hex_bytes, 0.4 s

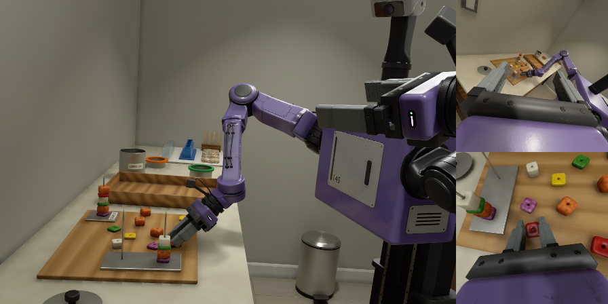R -108 448 1037, -69 68 -27, -36 0 93, 30. L 164 22 527, -59 9 80, 74 -33 59, 94. Base. Camera 481, 2 19 98, 100 -8 0

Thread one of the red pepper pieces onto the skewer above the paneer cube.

A1177A6757967FE861B7D800800800800800800000800800800
